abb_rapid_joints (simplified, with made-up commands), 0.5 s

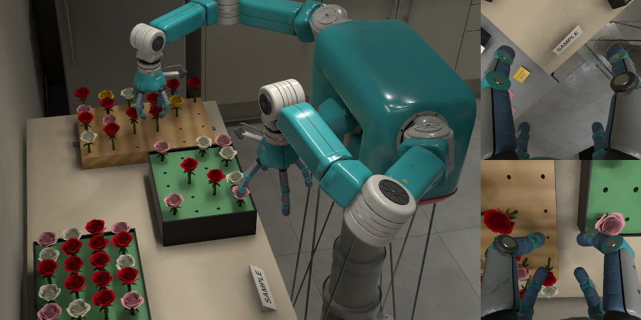R joints 67 63 -61 87 87 -90 -5, 511 -349 147, 0 1 -100, 74 67 1, 54, tips 0 -34 123, 34 0 123, 0 34 123, -34 0 123. L joints 86 68 -55 123 -69 101 -13, 350 228 305, 0 0 -100, 0 -100 0, 126, tips 0 73 123, 73 0 123, 0 -73 123, -73 0 123. Torso joints 511. Base. Camera 752 1315 1259, -23 -76 -61, -96 26 3
T_ROB_R: MoveAbsJ [66.7,63.1,-60.7,87.0,87.1,-89.9,-5.3], v10, fine, tool0;
T_ROB_R: g_MoveTo 54.1;
T_ROB_R: Set_thumb [0.0,-33.6,123.3];
T_ROB_R: Set_index [33.8,0.0,122.8];
T_ROB_R: Set_middle [0.0,33.8,123.1];
T_ROB_R: Set_ring [-33.8,0.0,123.2];
T_ROB_L: MoveAbsJ [86.2,68.4,-54.8,123.0,-69.2,101.2,-13.3], v10, fine, tool0;
T_ROB_L: g_MoveTo 126.1;
T_ROB_L: Set_thumb [0.0,72.7,123.1];
T_ROB_L: Set_index [72.8,0.0,123.1];
T_ROB_L: Set_middle [0.0,-72.8,123.1];
T_ROB_L: Set_ring [-72.8,0.0,123.1];
Set_torso [511.3];
Set_base [0.0,0.0,0.0];

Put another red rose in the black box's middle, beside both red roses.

T_ROB_R: MoveAbsJ [64.0,62.3,-62.0,66.6,86.6,-85.1,-25.6], v300, fine, tool0;
T_ROB_R: g_MoveTo 54.2;
T_ROB_R: Set_thumb [0.0,-33.7,123.3];
T_ROB_R: Set_index [33.9,0.0,122.8];
T_ROB_R: Set_middle [0.0,33.7,123.1];
T_ROB_R: Set_ring [-34.0,0.0,123.2];
T_ROB_L: MoveAbsJ [86.0,68.4,-54.9,123.1,-69.4,101.0,-13.4], v10, fine, tool0;
Set_torso [512.8];
